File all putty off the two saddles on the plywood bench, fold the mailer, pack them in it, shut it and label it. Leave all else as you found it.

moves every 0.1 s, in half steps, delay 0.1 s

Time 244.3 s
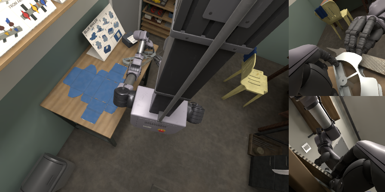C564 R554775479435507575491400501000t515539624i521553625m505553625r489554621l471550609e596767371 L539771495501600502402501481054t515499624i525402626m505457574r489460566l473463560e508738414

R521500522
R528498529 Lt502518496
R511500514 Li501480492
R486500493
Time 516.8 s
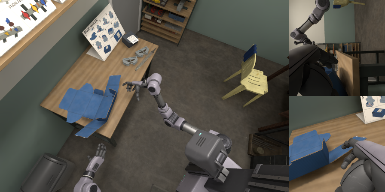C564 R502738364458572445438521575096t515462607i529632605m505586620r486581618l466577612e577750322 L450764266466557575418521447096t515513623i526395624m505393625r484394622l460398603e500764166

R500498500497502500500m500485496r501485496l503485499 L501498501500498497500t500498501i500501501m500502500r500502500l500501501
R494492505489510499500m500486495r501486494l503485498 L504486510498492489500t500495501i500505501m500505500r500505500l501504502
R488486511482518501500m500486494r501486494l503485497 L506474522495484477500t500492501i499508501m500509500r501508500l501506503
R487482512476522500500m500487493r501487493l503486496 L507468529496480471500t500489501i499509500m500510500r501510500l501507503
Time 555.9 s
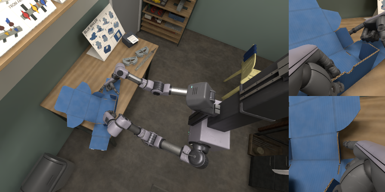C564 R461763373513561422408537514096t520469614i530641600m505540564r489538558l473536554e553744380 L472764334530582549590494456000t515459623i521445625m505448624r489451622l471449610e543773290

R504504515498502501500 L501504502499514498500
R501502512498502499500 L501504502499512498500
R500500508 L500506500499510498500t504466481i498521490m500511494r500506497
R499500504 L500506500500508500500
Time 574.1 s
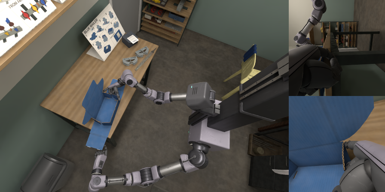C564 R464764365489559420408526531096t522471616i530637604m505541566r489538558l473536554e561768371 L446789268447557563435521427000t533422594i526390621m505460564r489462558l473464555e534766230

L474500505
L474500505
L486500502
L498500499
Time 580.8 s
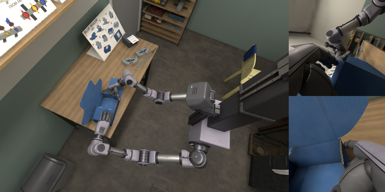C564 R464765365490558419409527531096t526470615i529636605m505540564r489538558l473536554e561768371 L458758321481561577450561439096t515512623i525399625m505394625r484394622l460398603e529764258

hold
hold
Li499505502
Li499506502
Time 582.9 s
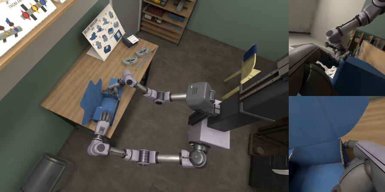C564 R464765365490558419409527531096t526470615i529636605m505540564r489538558l473536554e561768371 L458758321481561577450561439096t515512623i525403627m505394625r484394622l460398603e528764258

L489512497m500509500r501509499l501506503
L493508498i500499499m500505500r500503499l501506503
Li500501500m500505500r500503500l500501501
Lt500494501i500504501m500499500r500503500l500501500
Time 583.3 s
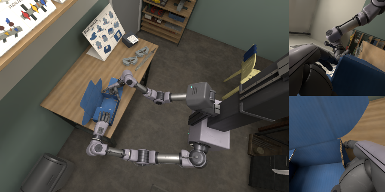C564 R464765365490558419409527531096t526470615i529636605m505540564r489538558l473536554e561768371 L456760321482561577450562440088t515502624i526396625m505402625r485402622l462404606e527761259

Lt500500501i499506501m500502500r500503500l500501501
Lt500501500i499510501
L500504500494496502500t500497500i500503501m500503500r500502500l501503501
L499508502485490504500t500497500m500505500r500505500l500502501
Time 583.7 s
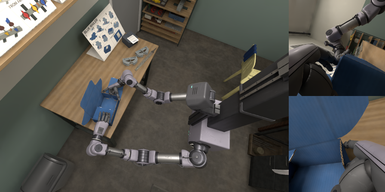C564 R464765365490558419409527531096t526470615i529636605m505540564r489538558l473536554e561768371 L456760321482561577450562439084t515501625i525399625m505404625r485404622l462406607e527761259

L500510506476486505500t500496500m500505500r500505500l501502501
L498512509472484506500t500497500m500505500r500505500l501503501
L498510507477488506500t500498500i500504501m500499500r500501500l500501501
L499504502487494504500t500495500i500506501m500499500r500499500
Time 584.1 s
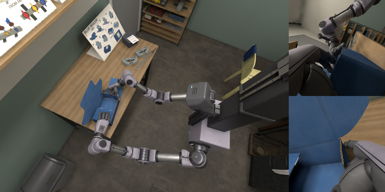C564 R464765365490558419409527531096t526470615i529636605m505540564r489538558l473536554e561768371 L455762322473571565454550426078t515496625i526398625m505409625r485410622l463409608e529764262

Lm500499500
L501502498t500494500i499506501m500502500r500501500l500501500
L501502498i499507501m500503500r500503500l500501500
L499504498496496501500t500496500m500503500l500501500
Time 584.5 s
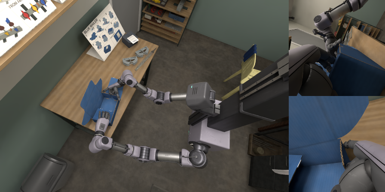C564 R464765365490558419409527531096t526470615i529635605m505540564r489538558l473536554e561768371 L455762322470574560455545423073t515492625i525400625m505409625r485409622l463411609e529765264

L498506499488492503500t500495500i499507501m500503500r500502500
L498508501480488503500m500503500r500502500l500499499
L499510502478486504500t500496500i500506500m500503500r500503500l500499499
L499510502479488506500t500496500i500506500m500503500r500503500l500499499
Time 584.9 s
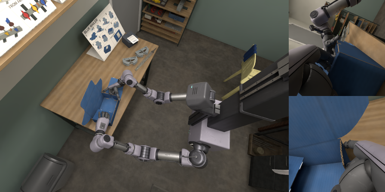C564 R465765365490558419409527531096t526470615i529636605m505540564r489538558l473536554e561768371 L454764322466578552459538417064t515488625i525404626m505413625r486412622l464416611e530766266

L498512501477488506500i500506500m500503500r500503500l500499499
L498508501480488503500t500496499i500506500m500503500r500504500l500500498
L500504500490494501500t500496499i500506500m500503500r500504500l500500498
Rt493498498 L499502498496498501500t500496499i500506500m500504499r500504500l500501498
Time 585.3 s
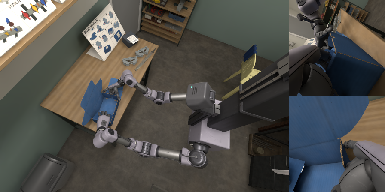C564 R464765365490558419409527531096t526470615i529635605m505540564r489538558l473536554e561768371 L453766322459584536466523409056t515484625i524409625m505416625r486416622l465419611e532767272

Lt500496500m500504500r500503500l500501499
Rt494500500 Lt500496500i500506500m500503500r500503500l500502500
Rt495505503 Lt500496500m500502500
Rm500500501 L501502498498500501500t500495500i500506500m500503500r500502500l500502500
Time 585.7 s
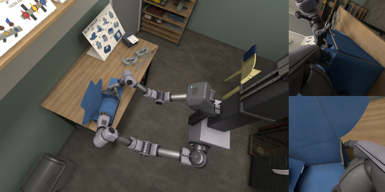C564 R464765365490558419409526531096t525465611i529636605m505540564r489538558l473536554e561768371 L453766321458584535467521408050t515482624i524412625m505420625r486421622l465420609e532767273

Rt495505504 L499506496488494503500t500493499i500506500m500503500r500502500l500502500
L496510495481488505500t500492499i500507500m500504500r500502500l500502500
L496510495476486505500t501493499i500507500m500504500r500503500l501503500
L496510495478488504500t501494499i500506500m500505499r500503500l501503500
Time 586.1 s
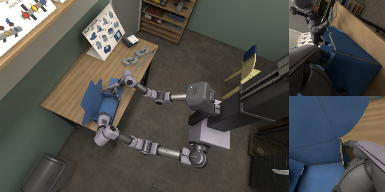C564 R465765365490558419409526531096t526469614i529635605m505540564r489538558l473536554e561768371 L452767321455585526471514405042t515477624i524417625m505423625r487423622l466423609e533767276

L498506494487494504500t501495499i500505500m500505499r500504500l501504500
Li500504499m500505499r500504500l501503500
Lt500497500i500504500m500505500l501503500
Lt499499500i500502500m500504500r500502500
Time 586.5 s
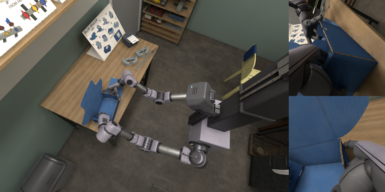C564 R465765365490558419409527531096t526470615i529635605m505540564r489538558l473536554e561768371 L452768320452586515475503403031t516472623i523422625m505427625r487427622l467427609e534766280

Lr500502500l500502500
Lt500499500i500501500m500504499r500503500l500502500
L499500498t500498500
Lt500500501i500502500m500503500
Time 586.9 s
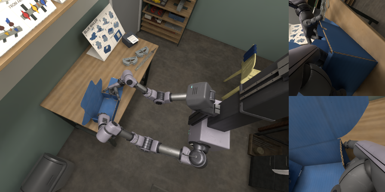C564 R465765365490558419409527531096t526470615i529635605m505540564r489538558l473536554e561768371 L452768320452586515475503403030t515471623i523424625m505429625r487431622l467430609e534766280

L499502498t500501501i500501500l500501500
L499502498i500501500r500501500
Lt500498500i500502500l500502500
hold
L498502494498498501500t500496499i500502500
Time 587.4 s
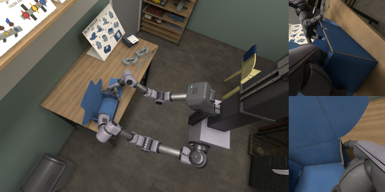C564 R465765365490558419409527531096t526470615i529635605m505540564r489538558l473536554e561768371 L452768320452586515475503403029t515472624i523426625m505430625r487432621l467432609e534766280

L497504488494496502500m500503500
L499504488494496500500i500502499r500502500l500501500
Li500502500
Lt500499500m500503499l500501500
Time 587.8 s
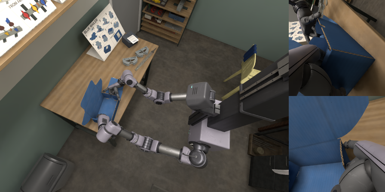C564 R465765365490558419409527531096t526470615i529635605m505540564r489538558l473536554e561768371 L451769318452587511477500403024t515469623i523428625m505431626r487433622l468433609e534766280

Lt500498500i500501500m500503499
Lt501497499i500502500m500503499
L501502498t501496499m500503499
Li500502500
Lm500503499
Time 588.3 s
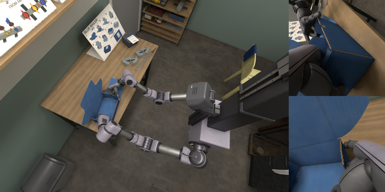C564 R464765365490558419409527531096t526470615i529635605m505540564r489538558l473536554e561768371 L451769318452587511477500403020t516466623i523429625m505432625r488434622l468433609e534766280

Lt500500501m500504499r500502500l500502500
L501506498
L501512498m500503500
L501516498t500501500m500503500r500502500l500502500
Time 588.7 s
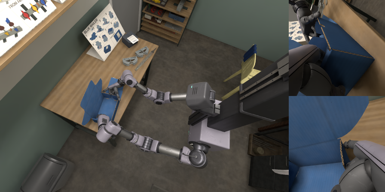C564 R464765365490558419409527531096t526470615i529635605m505540564r489538558l473536554e561768371 L451769318452587511477500403018t516465623i523430625m505434625r488435622l468435609e534766280

L501514498t500499500i500501500
L501510498r500501500
Lt500497499i500502499m500503499
Lt500496498r500501500
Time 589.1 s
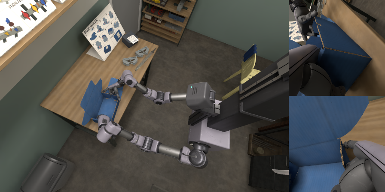C564 R464765365490558419409527531096t526470615i529635605m505540564r489538558l473536554e561768371 L451771318452587511477500403017t516465624i522431625m505434625r488436622l468436609e535767280

L501504498500500500500t500495498m500504499
Lt501494498i500503500r500502499
L501502496t502482494i499509499m500507498r500504499
L501500496t504470485i499516495m500511496r500505498
L501500498t504467483i499517494m500512495r500506498
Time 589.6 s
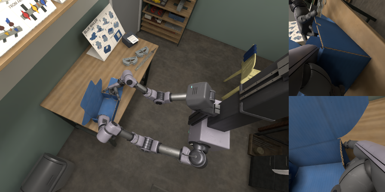C564 R464765365490558419409527531096t526470615i529635605m505540564r489538558l473536554e561768371 L451771318451587512477500403012t515463623i522434625m505436625r488437621l468436609e535768280

Lt505469483i499515495m500512496l500501500
Ll500502500
Lt505471484m500511497l501503500
Lt505470484
hold
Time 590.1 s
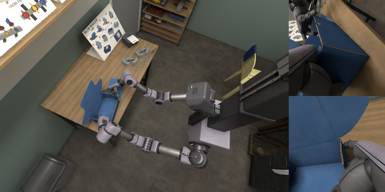C564 R464765365490558419409527531096t526470615i529635605m505540564r489538558l473536554e561768371 L451772317452587511478500403003t515459621i522440623m505440624r488440621l469439609e534767280

Lt505470483
Lm500511495
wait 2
L503500503499500498500t503481491i499507497m500507497r500502499
L503502503500500494500t500497499i500501500m500501500r500501500
L503504503500500494500t500501500i500499500m500499500r500499500l500499500
L503506503498500494500
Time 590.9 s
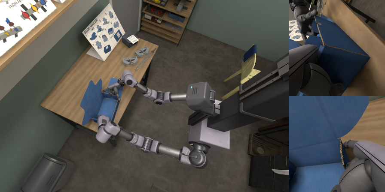C564 R464765365490558419409527531096t526470615i529635605m505540564r489538558l473536554e561768371 L451772317454588511477500403005t515460622i522439624m505440625r488440621l469439609e534767280

L503506503498498492500t500500499i500499500m500499500r500498500l500498500
L502506501498498492500i500499500m500499500r500498500l500498500
L502506501498500494500t501502499i500496500m500496500r500496500l499496500
L502506501500500494500t501511501i501491501m500493500r499493501l498492500
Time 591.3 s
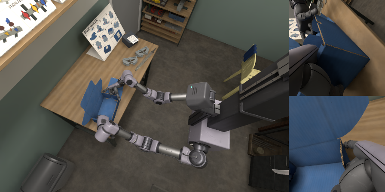C564 R464765365490558419409527531096t526469615i529635605m505540564r489538558l473536554e561768371 L451773318458590509478500402009t514463622i522438624m505438625r488437621l469437609e533765280

Lt501514502i501491501
L501500498499500498500t501512502i501494501m500496500
Lt500505501i500498501
Li500500501
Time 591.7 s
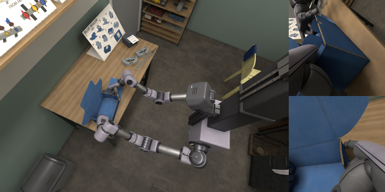C564 R464765365490558419409527531096t526469615i529635605m505540564r489538558l473536554e561768371 L451773318461591509478500402031t515476624i523429625m505432625r487431622l467430609e533764280

Lt500498501i500500501m500501501r500502500l500502500
Lt500495500i500503500m500504500r500505500l501505500
Li499506500
Lt500495500m500505500r500505500l501505500
Li499505500m500504500r500505500l501505500
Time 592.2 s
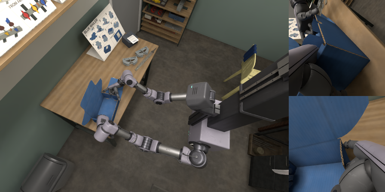C564 R464765365490558419409527531096t526469615i529635605m505540564r489538558l473536554e561768371 L451773318461591509478500402025t515473624i522431625m505434625r488435622l468434609e532764280

Lt500497500i499506500m500504500r500505500l501505500
Lt500496500i499506500m500505500r500505500l501505500
Lt500496500i499506500m500505500r500505500l501505500
Lt500496500i499506500m500505500r500505500l501505500
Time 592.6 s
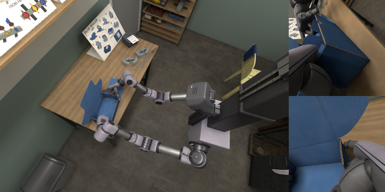C564 R464765365490558419409527531096t526469615i529635605m505540564r489538558l473536554e561768371 L451773318461591509478500402014t515469624i522439626m505439625r488441622l469440609e532764280

Lt500496500i499506500m500501500r500500499l501505500
Lt500496500i499507500m500499500r500499500l501505500
L501502498t500494498i500505498m500502499r500501499l501503500
Lt502479491i499513494m500507497l500503499
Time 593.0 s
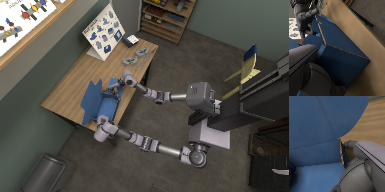C564 R464765365490558419409527531096t526469615i529635605m505540564r489538558l473536554e561768371 L452773318461591509478500402007t515465625i521444627m505442625r488442621l470445610e532764280

Lt504465482i498520489m500511495r500504498l500504499
Rt494498499m500500499 Lt505462479i498522489m500510495r500504498l500504499
Li498523489m500511495l500504499
Rt494498498 Lr500503499l500505499
Ll500505499
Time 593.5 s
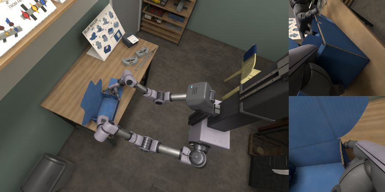C564 R464765365490558419409527531096t526469614i529635605m505540564r489538558l473536554e561768371 L452773318460591509478500402003t515463624i521445626m505444625r488444621l470445610e533764280

Ll500505499
Rt494503502 Ll500506498
Lt506463479l500506498
Ll500505498
Ll499505499
L501502498l499504499
L501506498l499504499
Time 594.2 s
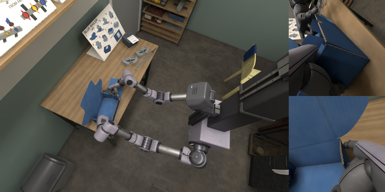C564 R464765365490558420409526531096t525466612i529635605m505540564r489538558l473536554e561768371 L452773318460591509478500403003t515463623i521445626m505445625r488444621l470446610e532764280

L501512498t506463480l499505498
L501516498l499505498
L501520498l499504499
L501522498l499503499
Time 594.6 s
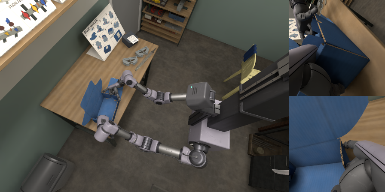C564 R464765365490558419409526531096t525466612i529635605m505540564r489538558l473536554e561768371 L452773318460591509478500403003t515463623i521445626m505445625r488444621l470445609e533764280

hold
hold
L501512498t502480492i499512495m500506498r500502499l500502500
L501500498t501500500i500501500m500501500r500501500l500500501
L501474498t500501500i500499500m500499500r500499500l500499500
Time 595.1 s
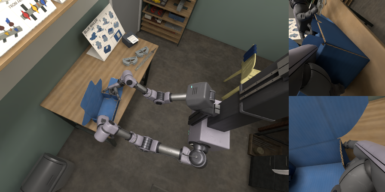C564 R464765365490558419409526531096t525465612i529635605m505540564r489538558l473536554e561768371 L452773318460591509478500402003t515463624i521444626m505444625r488444621l470445610e533764280

L499446498
L499434498t500499499i500499499m500499499r500498500l500499499
Rt495505504 L500438500t500499499m500499500l500499500
Rt495507505 L502442499t500503500i500495500m500495500r500495500l499495500
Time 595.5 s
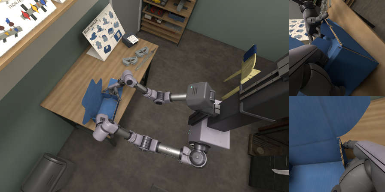C564 R465765365490558419409527531096t525465612i529635606m505540564r489538558l473536554e561768371 L452763318461591509478500402008t515466624i521443626m505443625r488442621l470443609e530759281

Rt495508505 L502444499t500507500i501491500m500492500r499491500l499494500
Rt494506503 L502446499t500511500i501489500m500489500r499490500l498490500
Rt494504502 L500450500t500512500i501489500m500488500r499489501l498492500
Rt493503502 L500470500i501491500m500490500r499490501l498488500
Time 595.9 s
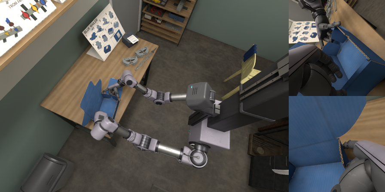C564 R464765365490558419409527531096t526468614i529635606m505540564r489538558l473536554e561768370 L452750318460591509478500402026t515475624i522433625m505433625r487433621l468435610e527751281

Rt493502502 L502492499m500495500r499494500
Lr500498500
Rt494503502
Rt493502501
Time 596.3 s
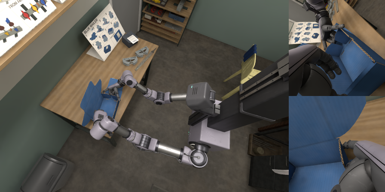C564 R465765365490558419409527531096t526470615i529635606m505540564r489538558l473536554e561768370 L452747318461591509478500402040t515481624i523426625m505426625r487425622l466425610e526748281

hold
L501502502
Rt494503502
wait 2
Lt505498501i500496500m500499501
Lt529483498i502478499m500489502r500495501l500499500
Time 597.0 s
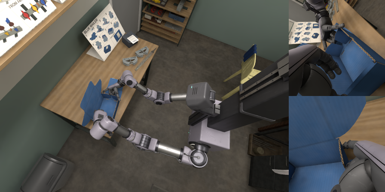C564 R464765365490558419409527531096t526469614i529635606m505540564r489538558l473536554e561768370 L451748318461591509478500402040t515481624i523426625m505426625r487425622l466425610e527748282

Lt549462486i504456491m500466503r498475501l498492499
Lt546443468i506447480m500437488r496455494l495479495
Lt518437457i505456475m500438477r495444480l492465485
Lt493451464m500464481r496458477l492465479
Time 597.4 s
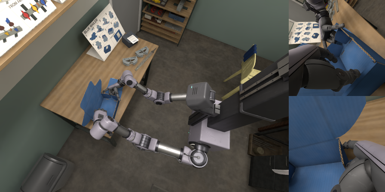C564 R464765365490558419409527531096t526469614i529635606m505540564r489538558l473536554e561768370 L451747318461591509478500402045t565447611i527383618m505389628r484400623l464416608e527748282

Li501490490l495478485
Lt493493496i500501501m500501500l498492493
Lt497507506i497523519m500523514r501507506l500500501
Lt493521512i494556529m500569514r505546520l505522513
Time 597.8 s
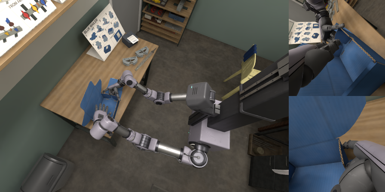C564 R464765365490558419409527531096t526469614i529635606m505540564r489538558l473536554e561768370 L451748318461591509478500402027t560399576i530359600m505354609r480358600l457381589e527748282

Lt482534511i492577522m500594480r508589501l512558510
Lt470543501i494564507m500574453r507587463l515575479
Lt470537494i497537498m500532455r504551451l511554457
Lt481521494m500506479
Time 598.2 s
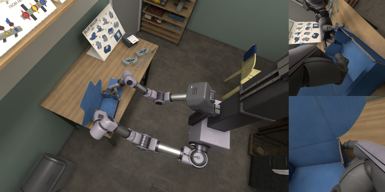C564 R464765365490558419409527531096t526469614i529635606m505540564r489538558l473536554e561768370 L451748318461591509478500402000t542432588i522434629m505450597r488447603l469441598e527748282

Lt493508496i500505499m500501494
Lt497503497i499506498r500501494l500500495
L502502501496498501500t499502499i500502499m500500499r500500495l500500498
L504504501491494505500t498502499i500504499m500500499
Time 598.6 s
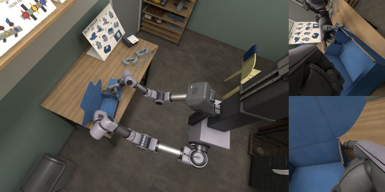C564 R464765365490558419409527531096t526469614i529635606m505540564r489538558l473536554e561768370 L451747318461591509478500402000t523454582i521449626m505456575r489460570l473462561e527748282

L507506502485492506500
L507508504483490505500i500503499
L505510503488492503500i500501500
L504514501494496502500
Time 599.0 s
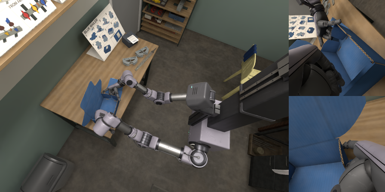C564 R464765365490558419409527531096t526469614i529635606m505540564r489538558l473536554e561768370 L452749318457590498484490402000t521455581i520453624m505456574r489460566l473462559e529749286

L502518499
L500520500
L502518499
L502514499
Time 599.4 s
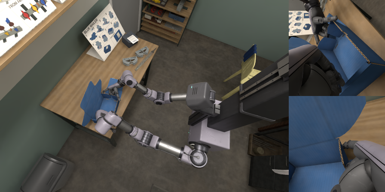C564 R464765365490558419409527531096t526469614i529635606m505540564r489538558l473536554e561768370 L452752318457590495486487402000t521455581i520453625m505456574r489460566l473462559e530752288

L500512500
L502516499
L501520498
L501524498
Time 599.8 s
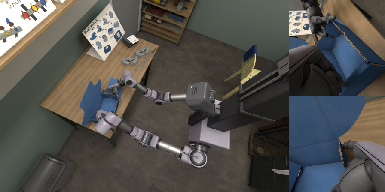C564 R464765365490558419409527531096t526469614i529635606m505540564r489538558l473536554e561768370 L452754318456590495486488402000t521456581i520454624m505456574r489460566l473462559e531753288

Rt493500500 L503524495
hold
Rt494502501
Rt494504502 Li500496502
